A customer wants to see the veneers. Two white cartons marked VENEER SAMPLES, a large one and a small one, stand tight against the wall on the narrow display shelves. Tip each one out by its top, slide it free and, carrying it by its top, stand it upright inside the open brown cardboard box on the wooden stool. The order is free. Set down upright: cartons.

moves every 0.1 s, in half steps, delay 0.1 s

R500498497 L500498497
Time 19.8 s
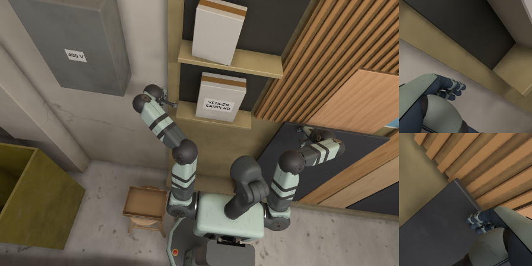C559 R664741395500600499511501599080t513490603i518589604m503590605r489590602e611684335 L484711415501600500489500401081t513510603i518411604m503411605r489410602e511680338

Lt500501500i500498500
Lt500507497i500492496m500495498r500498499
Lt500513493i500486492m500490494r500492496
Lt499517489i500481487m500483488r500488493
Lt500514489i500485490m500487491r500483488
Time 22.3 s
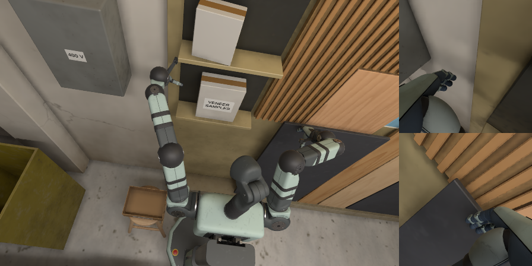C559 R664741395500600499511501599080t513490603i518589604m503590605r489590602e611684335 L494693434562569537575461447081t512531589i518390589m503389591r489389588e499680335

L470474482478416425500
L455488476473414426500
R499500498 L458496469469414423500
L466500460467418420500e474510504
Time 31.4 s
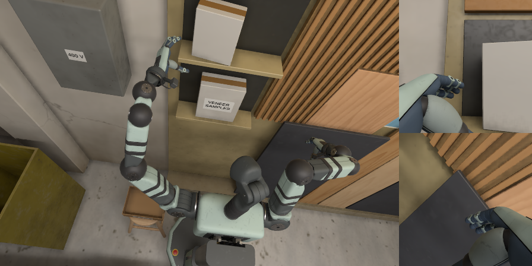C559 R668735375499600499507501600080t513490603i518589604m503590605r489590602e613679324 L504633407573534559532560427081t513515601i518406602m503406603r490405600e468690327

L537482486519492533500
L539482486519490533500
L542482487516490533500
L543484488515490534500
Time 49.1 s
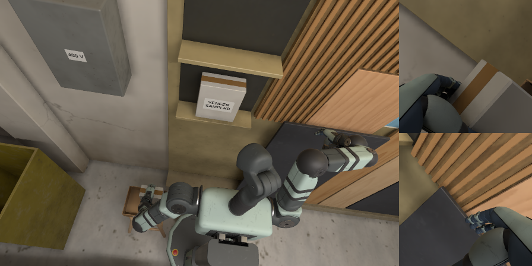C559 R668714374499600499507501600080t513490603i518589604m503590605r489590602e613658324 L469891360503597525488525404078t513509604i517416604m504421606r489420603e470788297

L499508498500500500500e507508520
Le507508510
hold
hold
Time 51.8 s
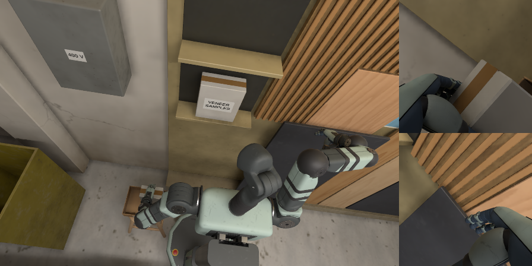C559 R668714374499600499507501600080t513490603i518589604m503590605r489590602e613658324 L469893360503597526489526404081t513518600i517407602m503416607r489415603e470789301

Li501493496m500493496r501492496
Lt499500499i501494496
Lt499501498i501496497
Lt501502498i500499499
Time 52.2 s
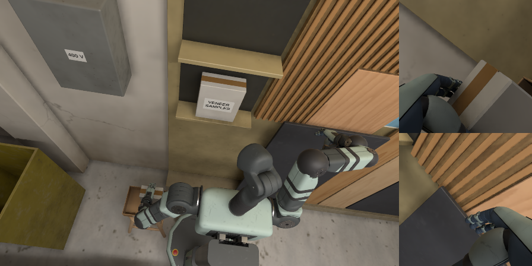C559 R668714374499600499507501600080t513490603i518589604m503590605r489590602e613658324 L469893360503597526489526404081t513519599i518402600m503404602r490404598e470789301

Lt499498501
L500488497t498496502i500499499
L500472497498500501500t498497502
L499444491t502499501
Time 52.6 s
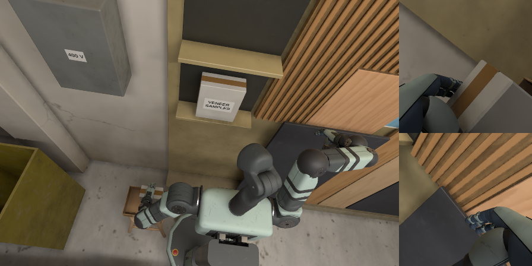C559 R668714374499600499507501600080t513490603i518589604m503590605r489590602e613658324 L469892360503597525489526404081t512518598i518404601m503404602r490404598e469788300

L498418484t502500501
L498404474
L499406464
L500424463
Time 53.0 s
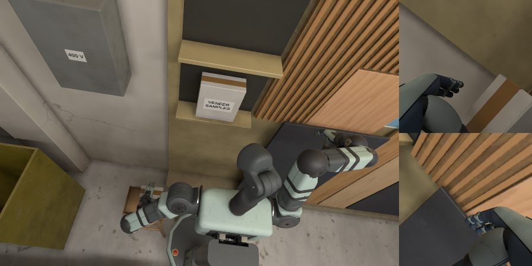C559 R668714374499600499507501600080t513490603i518589604m503590605r489590602e613658324 L468877357503597524489524404081t513517600i518405602m503404602r490404598e456774294

L501444467
L500468480502502499500
hold
hold
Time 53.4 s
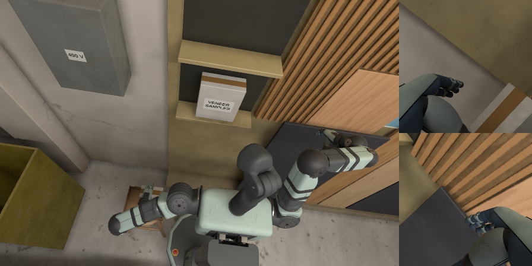C559 R668714374499600499507501600080t513490603i518589604m503590605r489590602e613658324 L468865350503597524489525404081t513517600i518405602m503404602r490404598e448763291

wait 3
L500498497
L500500497
hold
hold
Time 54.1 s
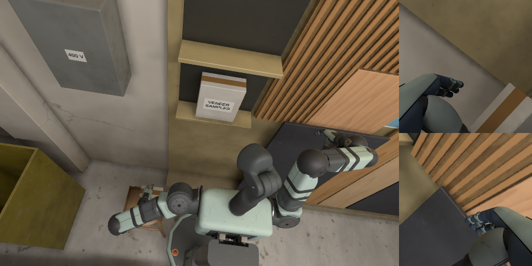C559 R668714374499600499507501600080t513490603i518589604m503590605r489590602e613658324 L468865350503597525488525404081t513517600i518405602m503404602r490404598e448763291

hold
Le503500490
Le508502480
Le513504473
Le514504472
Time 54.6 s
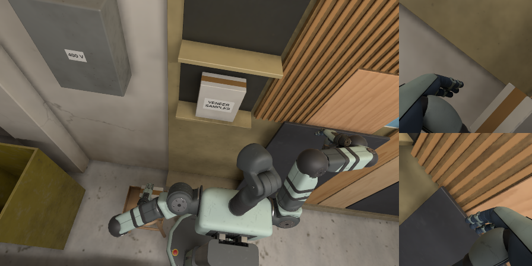C559 R668714374499600499507501600080t513490603i518589604m503590605r489590602e613658324 L468865350503597525488525404081t513517600i518405602m503404602r490404598e449763289

Lt500499500i500500499m500502501r500502501e516506471
L503488508t500498501
L504472522500500497500m500501501
L508452541503502493500i500498499e478472514
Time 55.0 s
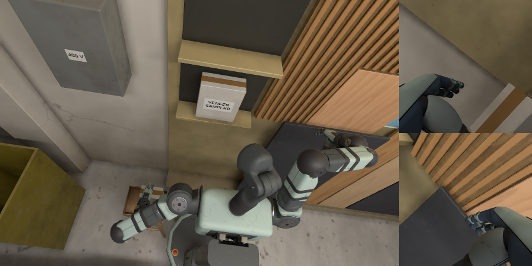C559 R668714374499600499507501600080t513490603i518589604m503590605r489590602e613658324 L468864351503597525488525404081t513517600i518407603m503406602r490405599e451764284

L511434559504502492500
L512420568504502492500
L512414568503504490500
L513412565503504490500
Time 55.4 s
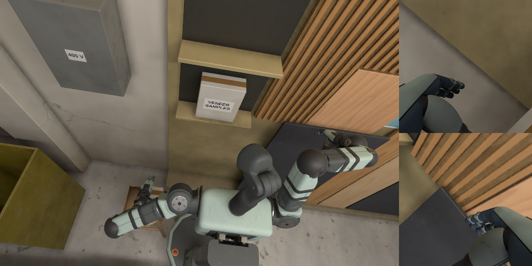C559 R668714374499600499507501600080t513490603i518589604m503590605r489590602e613658324 L469854360508596527489527404081t513515601i517408603m503406603r490405599e445756289

L511412563504502492500e470438547
L511410559505502494500e476438542
L514406554505504494500e482438530
L514404549505504494500e491452501
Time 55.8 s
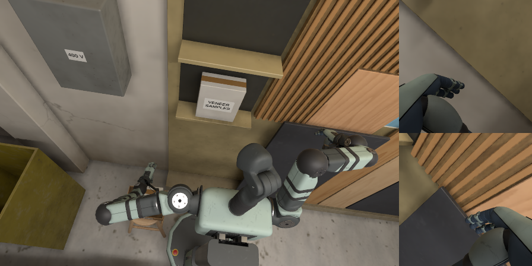C559 R668714374499600499507501600080t513490603i518589604m503590605r489590602e613658324 L472833376515595529489530405081t513515601i517407603m503406603r490405599e439743299

L511402546505502494500
L509398543505502494500
L508396541506504495500e506490464
L507396537509504496500
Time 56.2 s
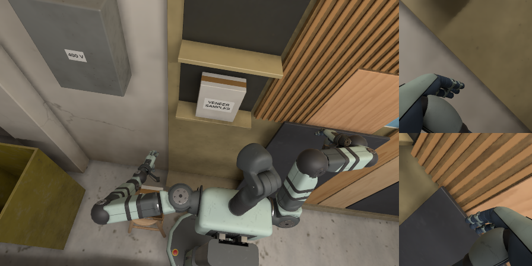C559 R668714374499600499507501600080t513490603i518589604m503590605r489590602e613658323 L474813386520593531488534407081t513515601i517407603m503406603r490405599e438735297

L507394534509502496500
L511394529506502495500
L512394526506502495500
L514392522509502496500
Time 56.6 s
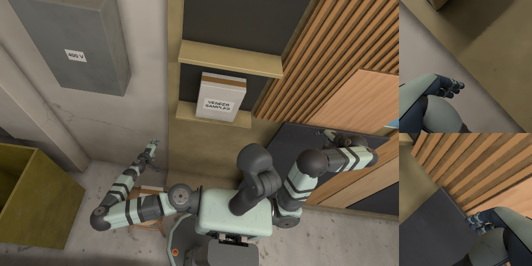C559 R668714374499600499507501600080t513490603i518589604m503590605r489590602e613658324 L476791394523590536487539409081t513515601i517407603m503406603r490405599e439733292

L516392518510502497500
L518392514510504497500
L519392513509504496500
L524392512509504496500
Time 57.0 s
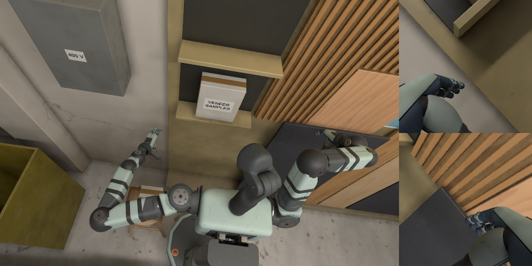C559 R668714374499600499507501600080t513490603i518589604m503590605r489590602e613658324 L479769398526587541487546412081t513515601i517407603m503406603r490405599e439732291

L530394510510502497500
L535396507510504497500
L539398506510504497500
L544400503509504499500
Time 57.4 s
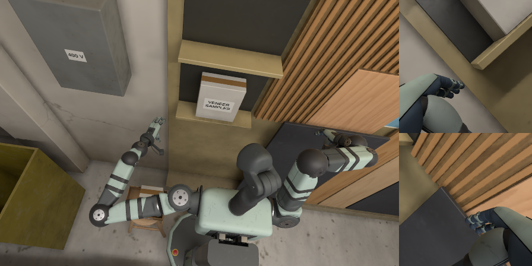C559 R668714374499600499507501600080t513490603i518589604m503590605r489590602e613658324 L484747401529584546486552416081t513515601i517407603m503406603r490405599e438731296

L550400501509504499500
L556404499509506499500
L559406497509506499500
L564410493510504500500
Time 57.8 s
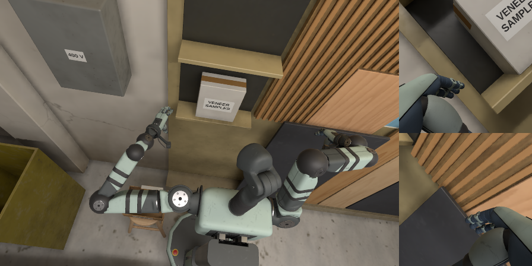C559 R668714374499600499507501600080t513490603i518589604m503590605r489590602e613658324 L493728402532580550484557419081t513515601i517407603m503406603r490405599e436728308

L567412491510504500500
L572416487512504499500
L577420486512502499500
L581426486514502499500e534430574
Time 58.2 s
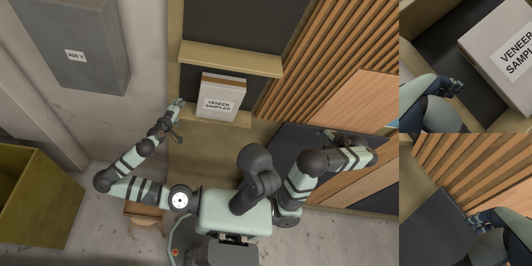C559 R668714374499600499507501600080t513490603i518589604m503590605r489590602e613658324 L508708401534576555482563425081t513515601i517407603m503406603r490405599e438720326

L585430488514502499500e539418558
L591438489516500498500e546410546
L597446494518498497500e554404537
L592460500516498495500e558410525
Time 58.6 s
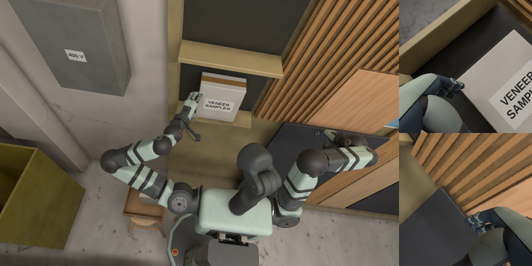C559 R668714374499600499507501600080t513490603i518589604m503590605r489590602e613658323 L525693399535570562482571432081t513515601i517407603m503406603r490405599e446703339

L581472506512498496500e555426522
L564482506509500496500e548444515
L545488504508500497500e537460510
L524492502
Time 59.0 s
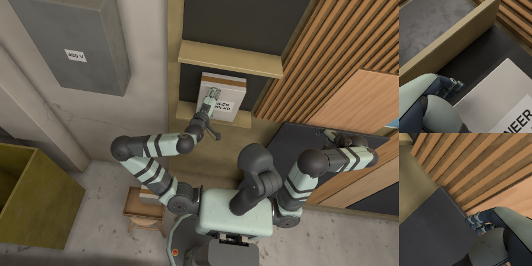C559 R669714374499600499507501600080t513490603i518589604m503590605r489590602e613658323 L542686401536563569484577438081t513515601i517407603m503406603r490405599e458687343

L509496499
L500500497502500499500
hold
hold
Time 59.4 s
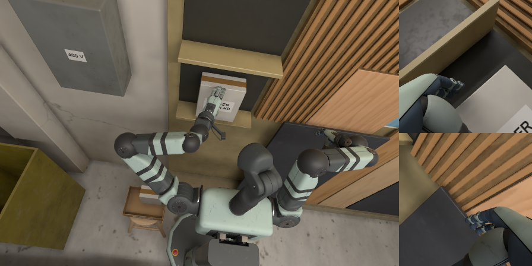C559 R668714374499600499507501600080t513490603i518589604m503590605r489590602e613657323 L546685401537561570485579440081t513515601i517407603m503406603r490405599e461684344

L500498497
R500502497
R500506497e500508500 Le502504499
R500510497e500514500 Le503510498
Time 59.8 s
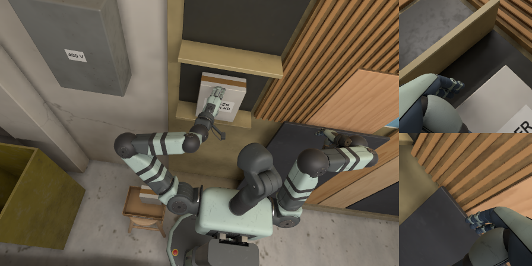C559 R668714374499600499507501600080t513490603i518589604m503590605r489590602e613657324 L546685402537560571485579440081t513515601i517407603m503406603r490405599e461684344

R500516497e500520500 L500498497e503514498
R500522497e501524502 L500496497e505518496
R500528497e501530502 Le505522496
R500532497e500534500 Le508524497
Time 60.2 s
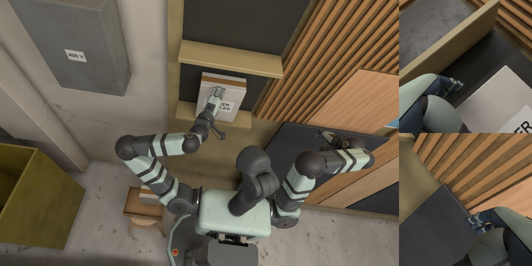C559 R668719374499600499507501600080t513490603i518589604m503590605r489590602e613661323 L546685402537561570485579440081t513515601i517407603m503406603r490405599e461686343

R500536497e500538500 Le508526497
R499540498e498542501 Le509528496
R499540498e500544503 Le509530496
R500542497e500544503 Le510530497
